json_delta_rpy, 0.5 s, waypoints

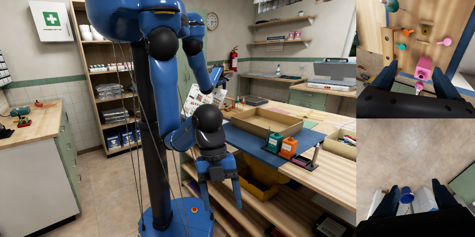R 326 -471 181, 22 -23 -95, 96 20 18, 69. L 190 785 187, 7 26 -96, -66 -71 -24, 74. Base. Camera 346 -825 555, -32 87 -36, 95 32 -5

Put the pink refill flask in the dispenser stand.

{"right": {"position": {"x": 0.0, "y": 0.1, "z": 0.1}}, "left": {"position": {"x": -62.6, "y": 42.3, "z": -51.7}, "rotation": {"roll": -14.9, "pitch": 4.2, "yaw": -0.7}}}
